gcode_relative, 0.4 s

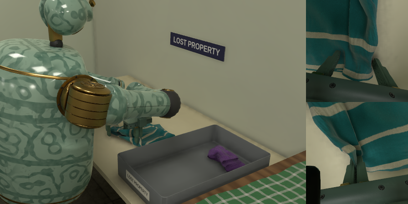R 438 109 26, 1 -1 -100, 100 0 1, 3. L 415 251 14, 4 1 -100, -100 -1 -4, 73. Base. Camera -215 -983 704, 51 77 -37, 84 -55 1

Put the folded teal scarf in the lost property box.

T1 G91 G1 X-1.8 Y-1.3 Z5.7 A0.1 B-0.2 C0.5 S34.5
